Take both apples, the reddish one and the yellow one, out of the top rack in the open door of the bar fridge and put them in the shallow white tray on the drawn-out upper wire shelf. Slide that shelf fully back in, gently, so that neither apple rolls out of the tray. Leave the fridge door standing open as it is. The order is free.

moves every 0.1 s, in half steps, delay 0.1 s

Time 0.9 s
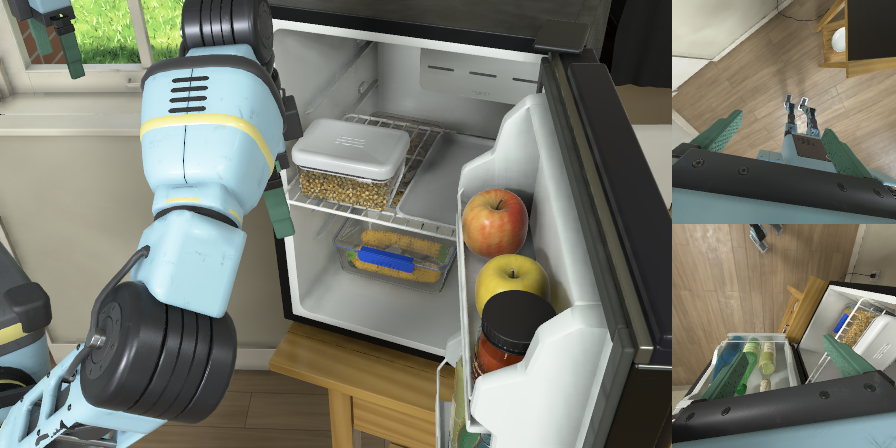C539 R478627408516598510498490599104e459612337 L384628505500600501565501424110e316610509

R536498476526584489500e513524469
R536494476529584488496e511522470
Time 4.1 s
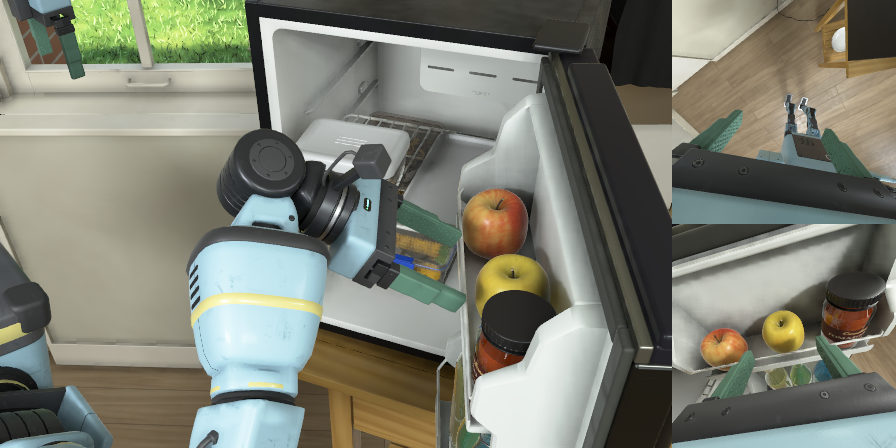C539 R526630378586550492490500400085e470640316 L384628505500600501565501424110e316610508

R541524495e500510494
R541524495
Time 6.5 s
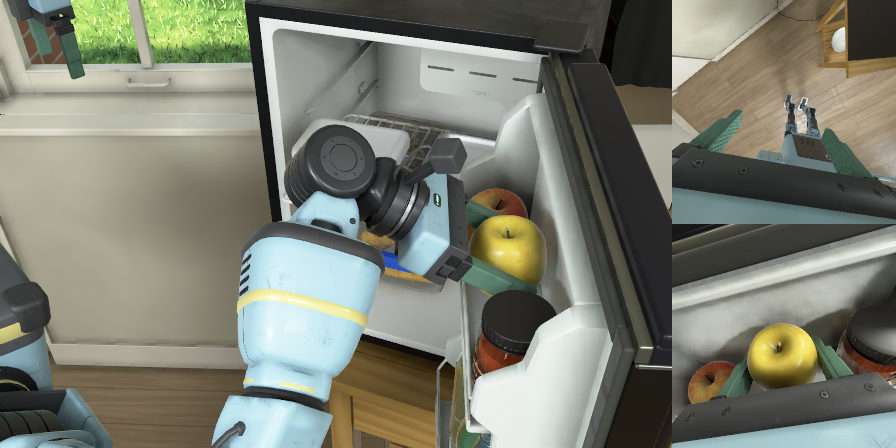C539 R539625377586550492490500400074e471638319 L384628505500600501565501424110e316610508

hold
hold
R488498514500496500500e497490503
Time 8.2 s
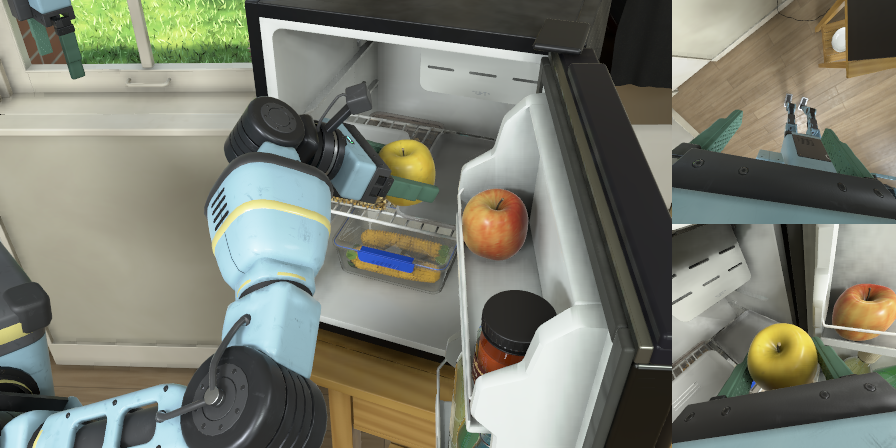C539 R520637435580548535541500409074e476633343 L384628505500600501565501424110e316610509

R552530578503474499500e513512542
R561530577500476500500
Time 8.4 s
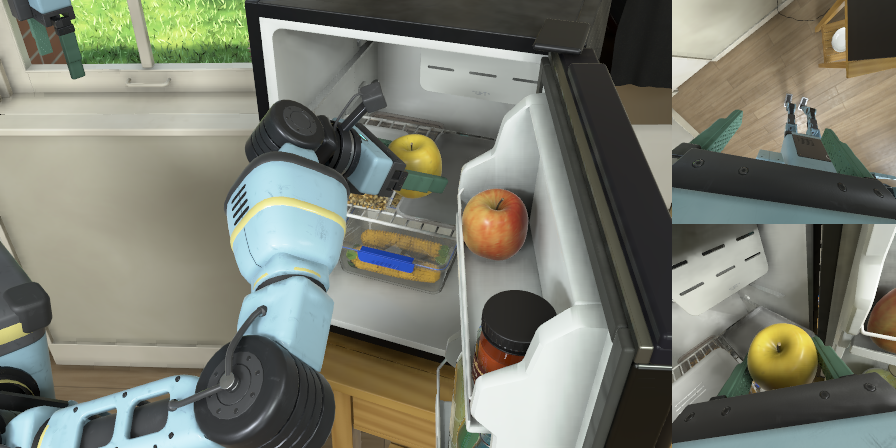C539 R525641444576548543549500413074e478634347 L384628505500600501565501424110e316610509

R564528575500476500500
R565524568500478500500
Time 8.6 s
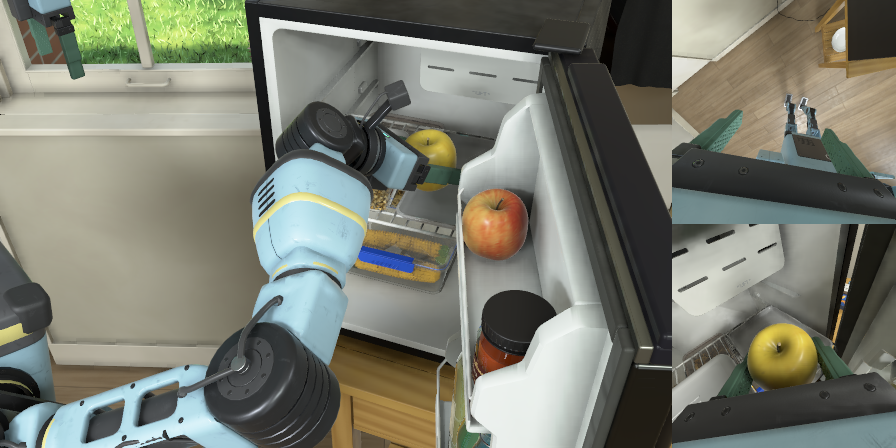C539 R531644452572549550557500418074e479636353 L384628505500600501565501424110e316610509

R561522562500482500500
R559520561500484500500
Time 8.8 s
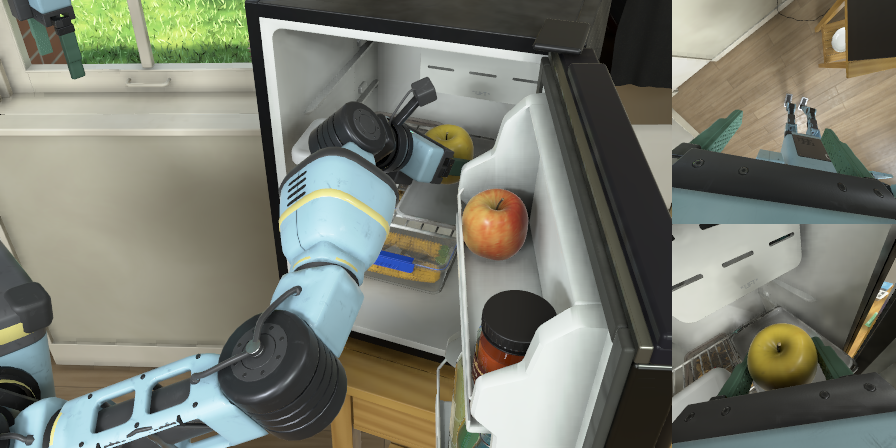C539 R538647460567549555563500423074e480639359 L384628505500600501565501424110e316610509

R559524561500484500500
R554532557500486500500
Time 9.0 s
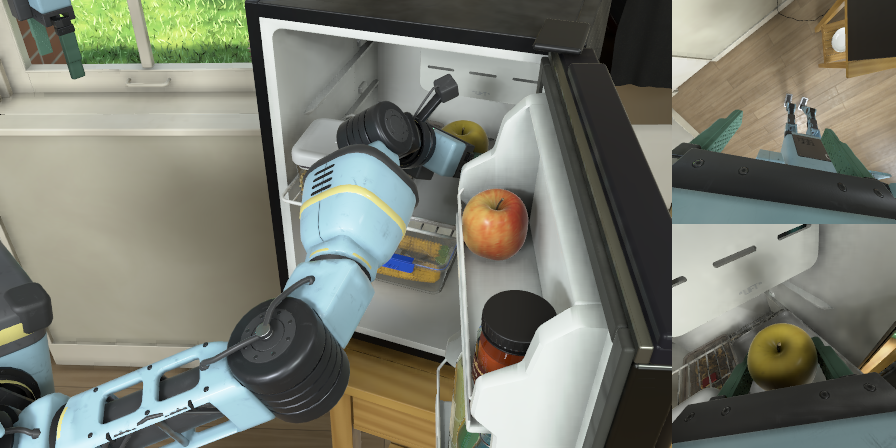C539 R544650467564550559568500427074e481642367 L384627505500600501565501424110e316610509

R547540548500490500500
R534542534500492500500
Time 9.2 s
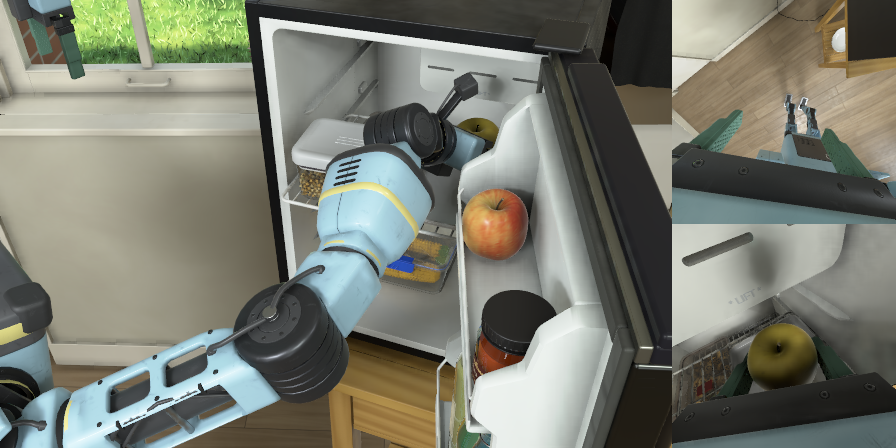C539 R549654473560550562572500430074e480645375 L384628505500600501565501424110e316610509

R521542522
R511534509
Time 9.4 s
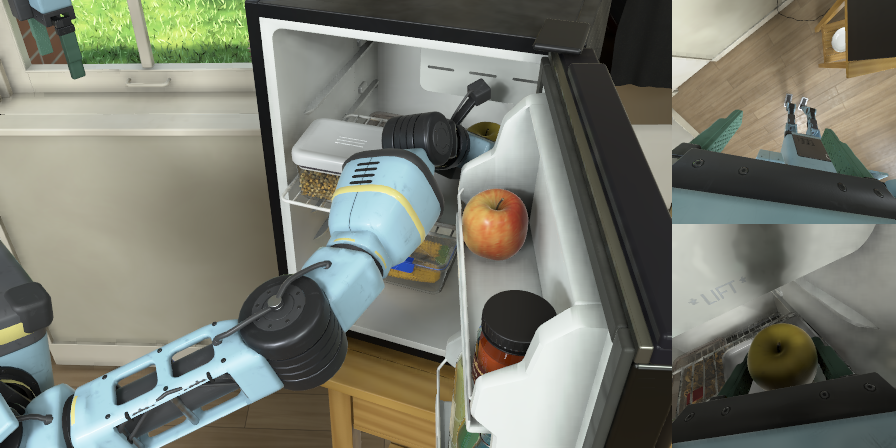C539 R552659477558550564573500432074e480648378 L384628505500600501565501424110e316610509

R506526502
R503512499500498500500
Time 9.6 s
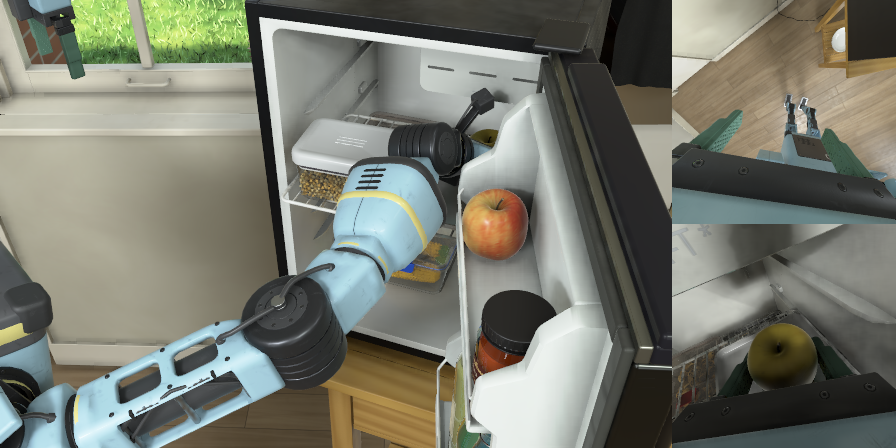C539 R553662478559550564573500432074e481650379 L384628505500600501565501424110e316610509

hold
R501506498
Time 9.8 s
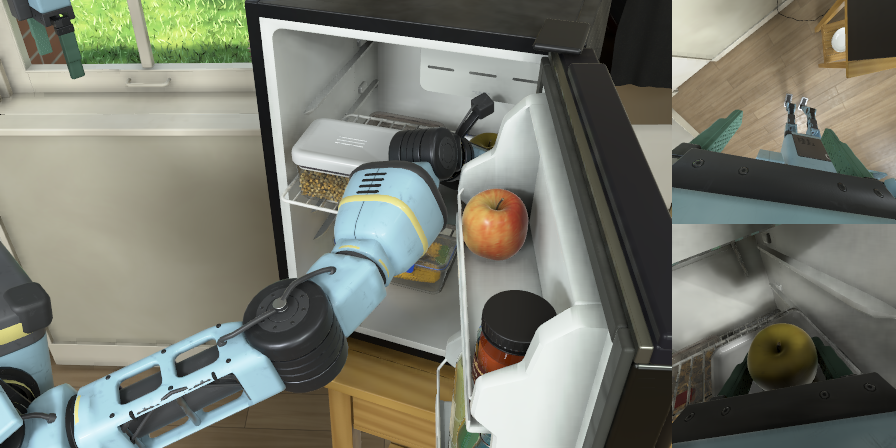C539 R553662478558550564574500433074e481650379 L384627505500600501565501424110e316610509

hold
R503506499499502502513
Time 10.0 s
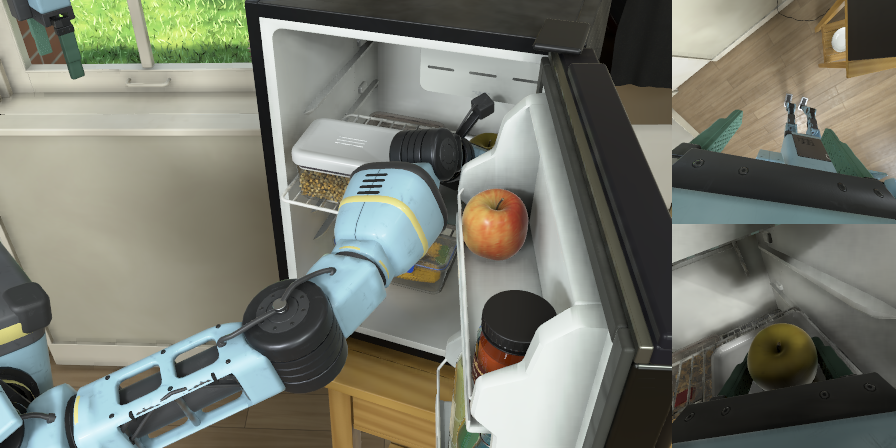C539 R553662478558550564574500433074e481650378 L384628505500600501565501424110e316610509

R503508499
R501502498
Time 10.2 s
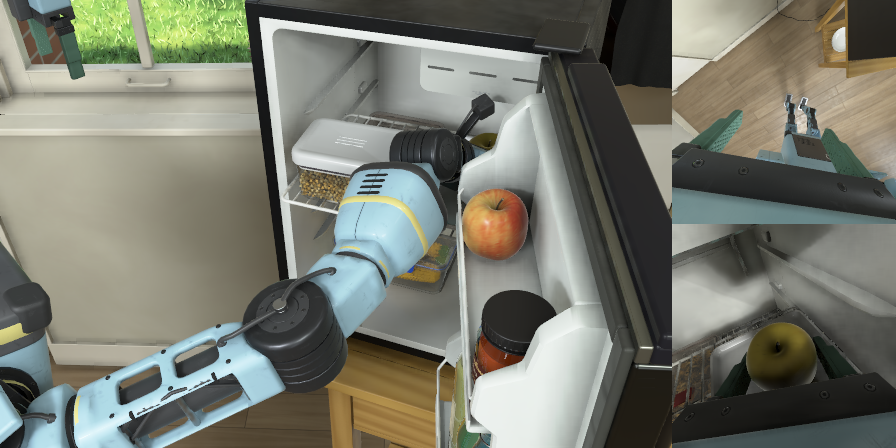C539 R553664477558550564574500432087e481650379 L384628505500600501565501424110e316610509

R494484493
R488468488
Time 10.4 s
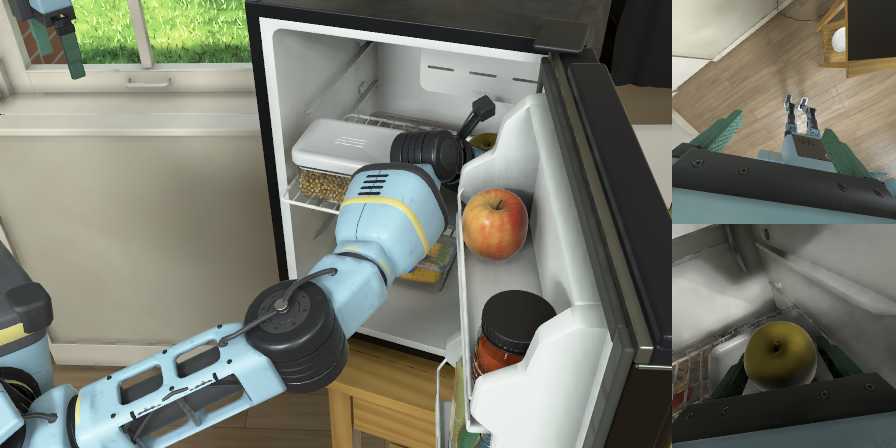C539 R553662477558550564574500432087e481649378 L384628505500600501565501424110e316610509

R483460484e497472481
R480458481
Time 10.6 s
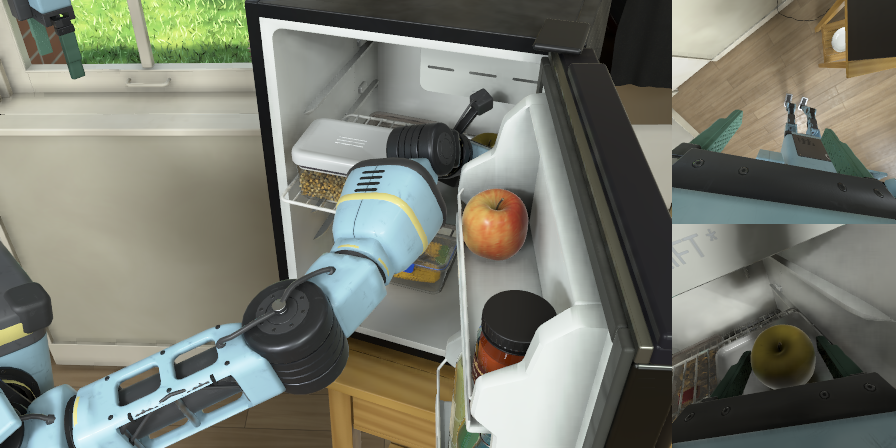C539 R551658475558550564574500432087e480647376 L384627505500600501565501424110e316610509

R473458471501500498500
R466458462
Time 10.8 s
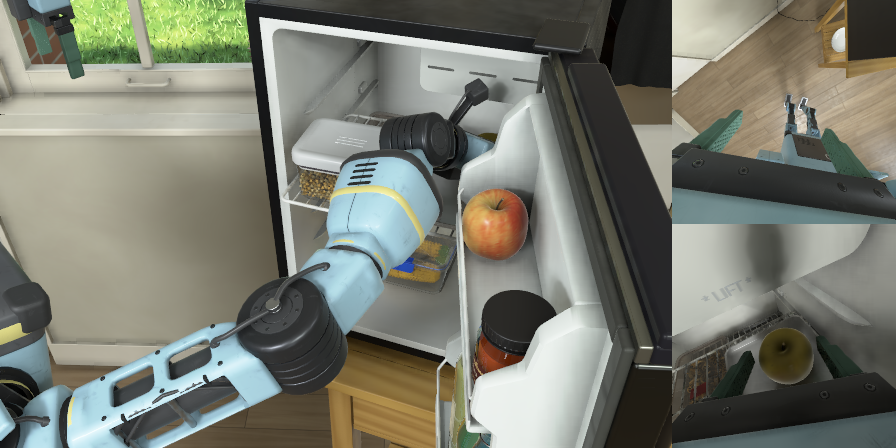C539 R548654473559550564574500432087e481644371 L384628505500600501565501424110e316610509

R457460447501504498500
R448468437501506498500
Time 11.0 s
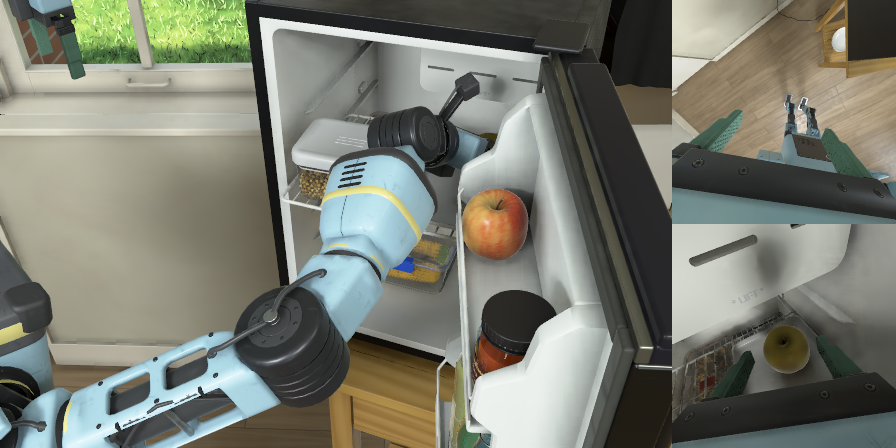C539 R544649467560549563573500431087e481641364 L384628505500600501565501424110e316610509

R444474431500506500500
R444476431500508500500
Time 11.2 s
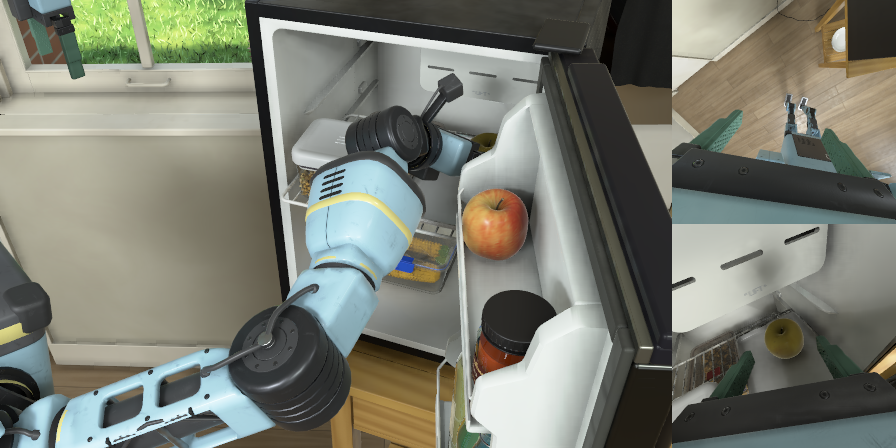C539 R538646460562548562571500430087e481640355 L384628505500600501565501424110e316610509

R441476430499510502500e488482430
R436476430498510504500
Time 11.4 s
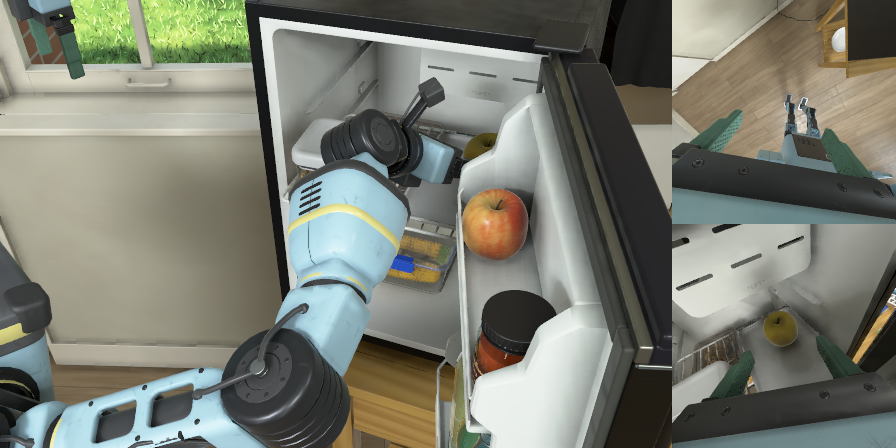C539 R531643452564548560568500427087e480638347 L384628505500600501565501424110e316610509

R436476430497512503500
R439478429496516505500
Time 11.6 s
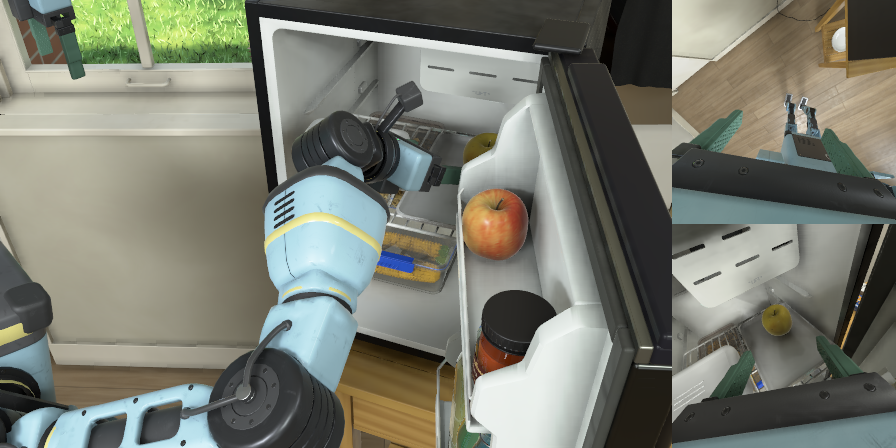C539 R524641444566549557565500424087e478637341 L384628505500600501565501424110e316610509

R448476426495520507500
R464474426494522508500
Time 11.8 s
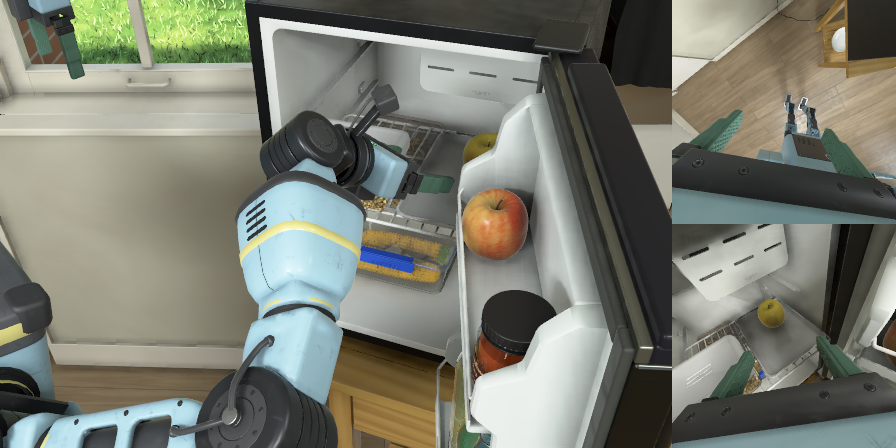C539 R518638436569551551559500420087e476636336 L384628505500600501565501424110e316610509

R482470425494526510500e479476478
R497468425494532510500
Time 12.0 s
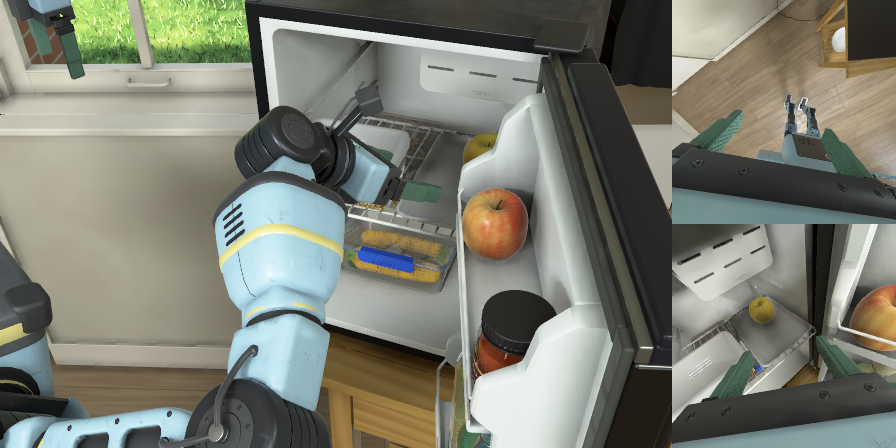C539 R516635428572555543552501414087e474634333 L384628505500600501565501424110e316610509

R508466430494534510500
R514464434494534510500
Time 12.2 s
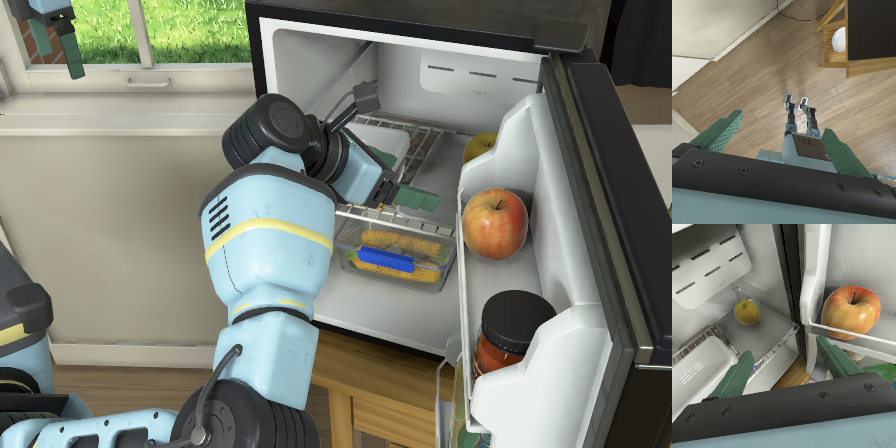C539 R517631420574558533540500408087e473631332 L384628505500600501565501424110e316610509

R517464440495534511500
R515466443497534512500
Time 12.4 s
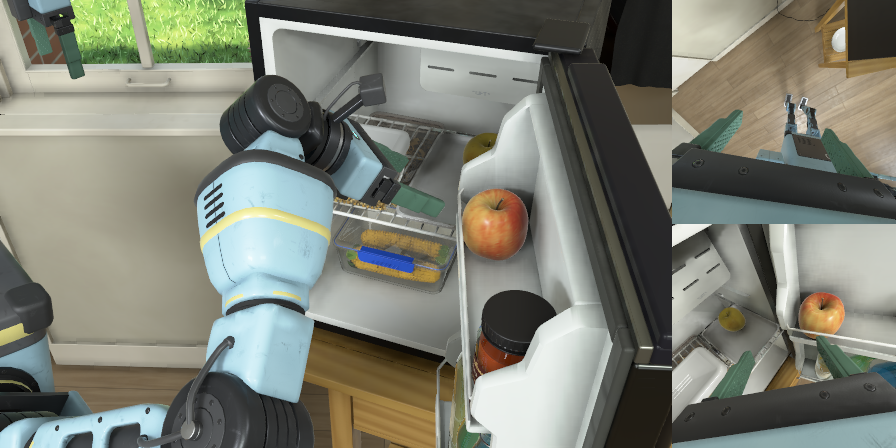C539 R519627413575562522528500404087e472629333 L384628505500600501565501424110e316610509

R512470451497532512500
R509474458496528509500
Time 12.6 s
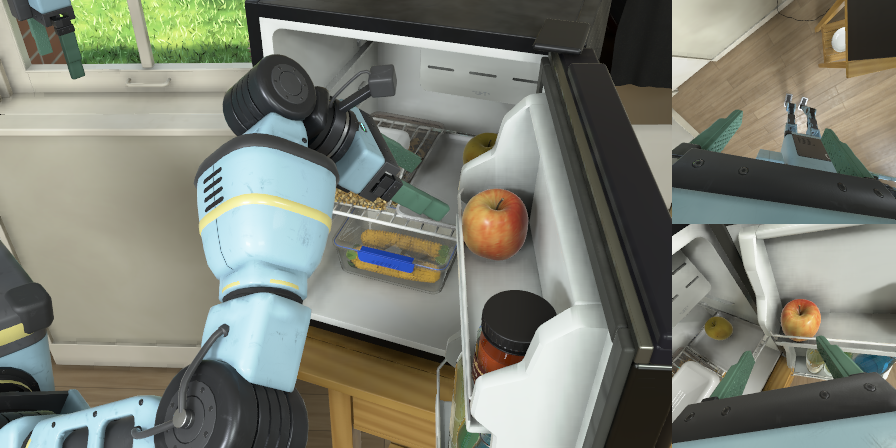C539 R520624408575565513516500401087e471626335 L384628505500600501565501424110e316610509

R507480468497522507500
R506486476500514504500
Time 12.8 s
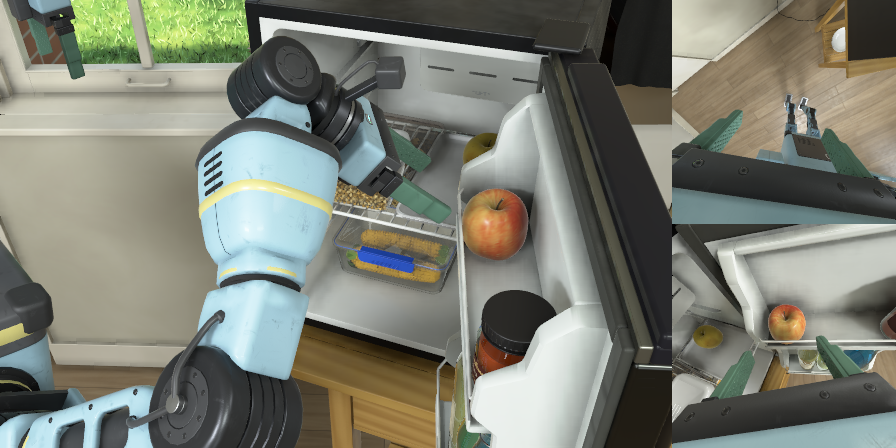C539 R521621404573568505508500400087e470624336 L384628505500600501565501424110e316610509

R503492488499508502500
hold
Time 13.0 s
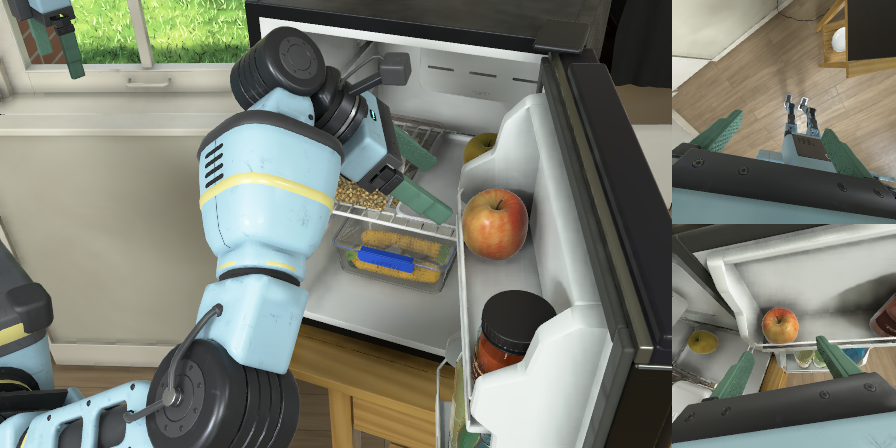C539 R521621402573568503504500400087e469624337 L384628505500600501565501424110e316610509

R500500500500500500500
hold
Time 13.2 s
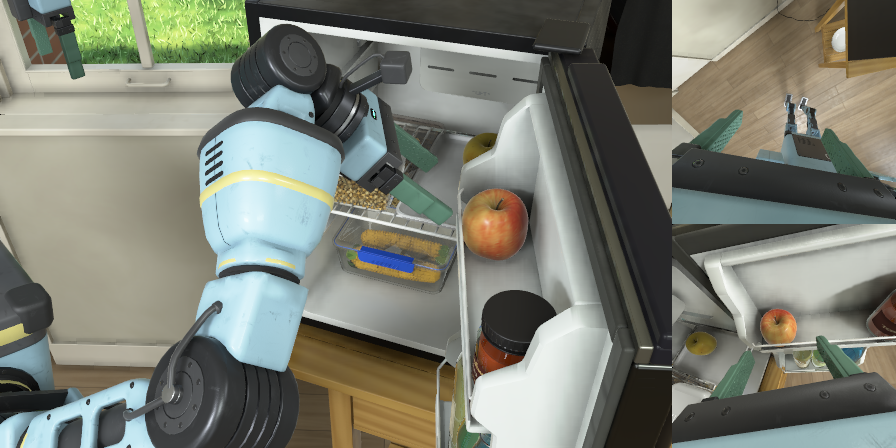C539 R521620402573569503504500400087e469624337 L384628505500600501565501424110e316610509

hold
hold
hold
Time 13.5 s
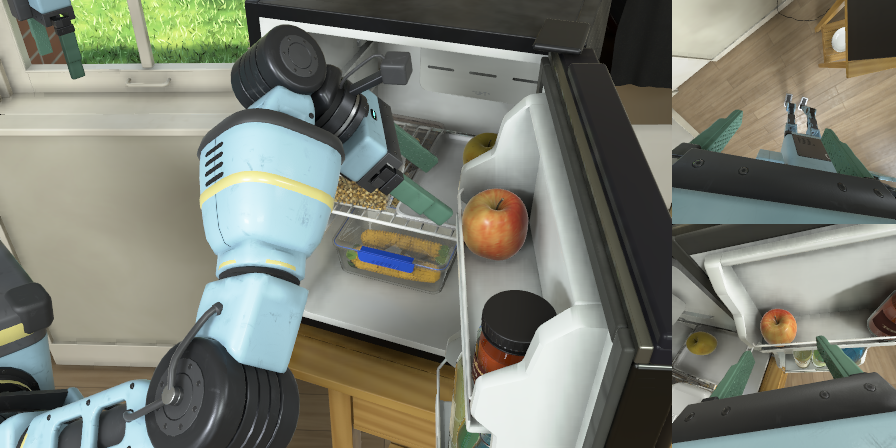C539 R521620402573568503504500400087e469624336 L384628505500600501565501424110e316610509

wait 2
R517512501500498500500
R535526499
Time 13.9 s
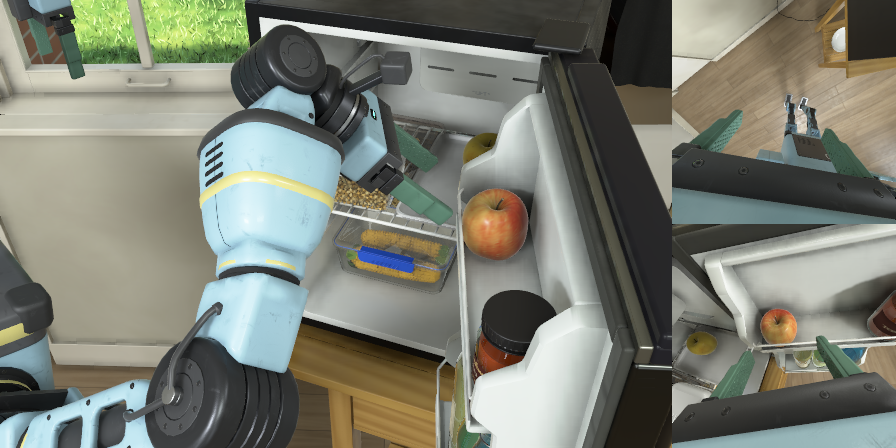C539 R522621402573568504505500400087e470624336 L384628505500600501565501424110e316610509

R548540499500496500500e512520492
R551544502e509520489
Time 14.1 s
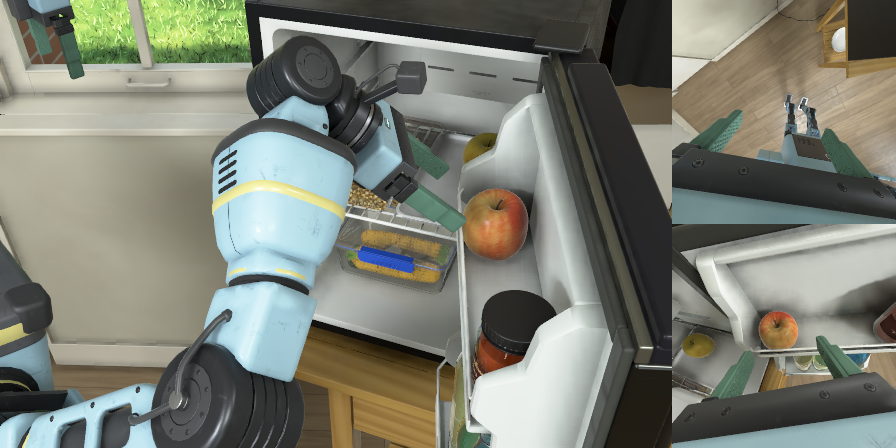C539 R527626402573569504506500400087e471627336 L384628505500600501565501424110e316610509

R547542502
R542542503500498500500
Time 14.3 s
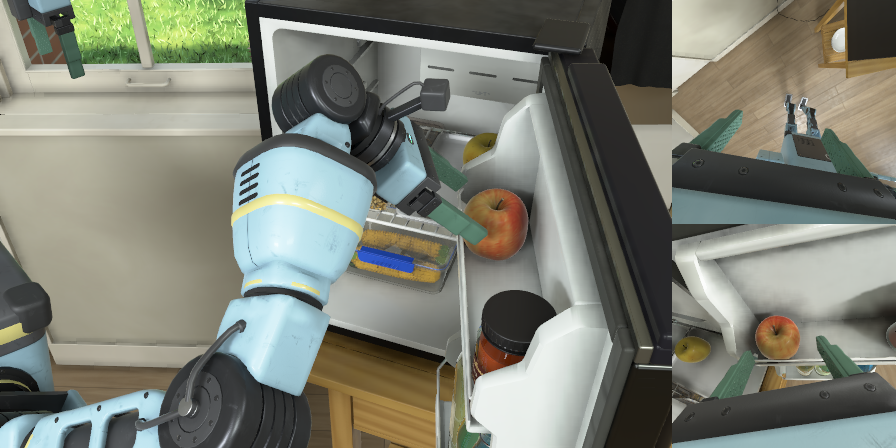C539 R533630402573569505507500400087e472629335 L384628505500600501565501424110e316610509

R538534503
R536532502
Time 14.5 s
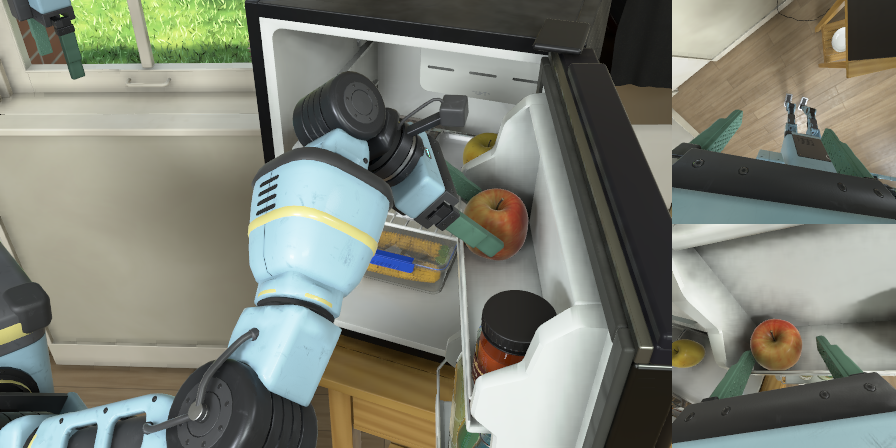C539 R537634403573568506508500400087e473631335 L384628505500600501565501424110e316610509

R530528502
R523524501
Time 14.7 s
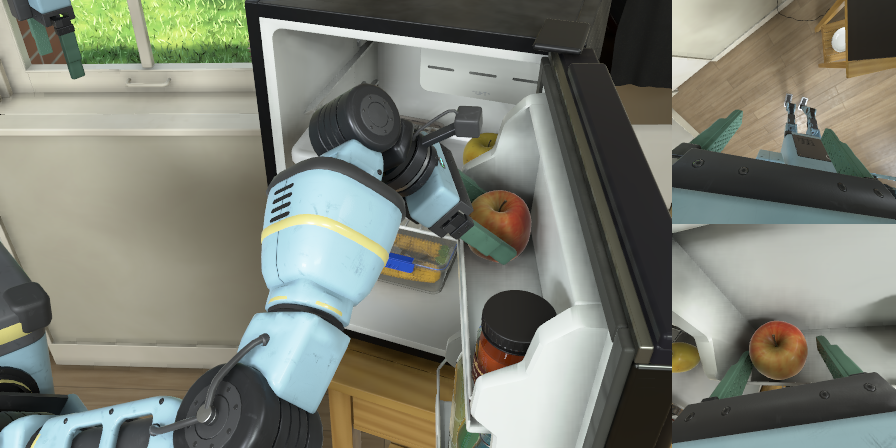C539 R540637403573568506508500400087e474632335 L384628505500600501565501424110e316610509

R513512501
hold
